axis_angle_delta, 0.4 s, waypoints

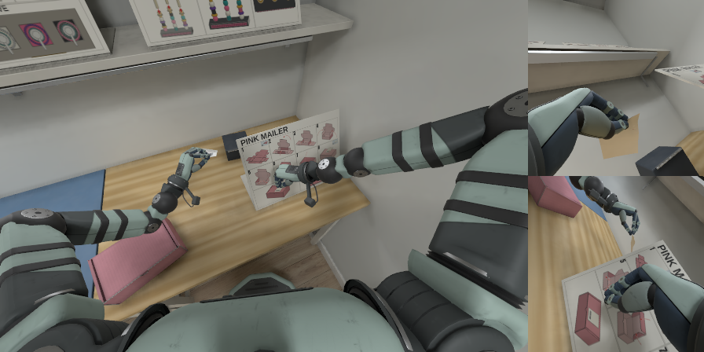R 443 -96 151, 11 15 -98, 57 80 18, 0, tips 12 35 104, 18 43 105, 3 41 105, -10 42 102. L 561 154 199, 68 -63 -37, -47 0 -88, 0, tips 13 -33 104, 18 -40 105, 4 -45 105, -10 -49 102. Base. Head -6 55. Camera 125 -6 674, 57 -6 -82, -10 -99 0

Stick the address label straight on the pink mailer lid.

right position: 0.1 -0.1 -0.1; rotation: -0.14 0.99 -0.03 0.4; thumb: 0.1 0.3 -0.1; index: 0.0 -0.1 0.0; middle: 0.0 -0.1 0.0; ring: 0.0 0.0 0.0
left position: -0.2 -0.1 -0.1; rotation: -0.16 0.01 -0.99 0.5; thumb: 0.3 -1.1 -0.4; index: -0.2 0.9 -0.4; middle: 0.0 0.1 0.0; ring: 0.0 0.1 -0.1
base: 0.0 0.1 -0.1
head: 0.7 -0.3
